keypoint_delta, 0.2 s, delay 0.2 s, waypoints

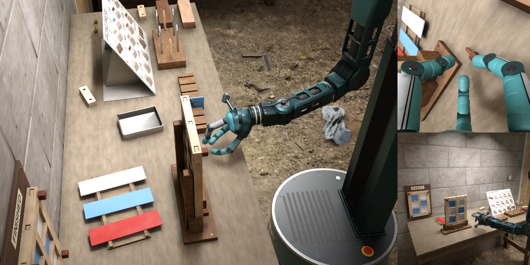R 22 1072 1055, -74 66 -12, 66 75 11, 30, tips 0 -23 152, 20 12 153, -20 12 153. Base. Camera 1926, -1 70 72, 100 2 0

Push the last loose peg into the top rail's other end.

R499511509498498501505505502t500500500i500500500m500500500 B500500500
